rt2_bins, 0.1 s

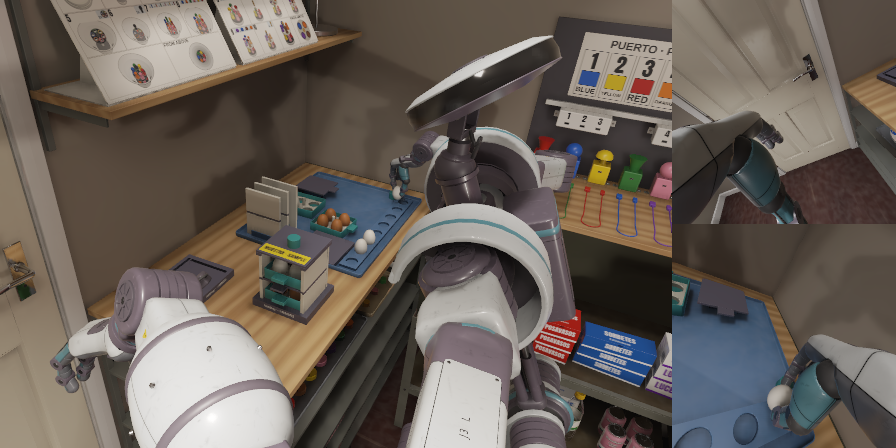R 337 -914 74, 0 -1 -100, 66 -75 1, 19, tips 22 28 153, 23 83 155, 9 54 80. L 546 417 305, 1 0 -100, -100 -1 -1, 119, tips 22 14 152, 30 -130 154, 6 -130 154. Base. Camera 99 837 931, 23 -83 -51, -95 -29 5

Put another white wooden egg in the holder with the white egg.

0 143 136 130 129 128 128 246 128 128 128 128 128 128 128 128 128 128 128 128 128 128 128 0 128 128 128 128 128 128 128 128 128 128 128 128
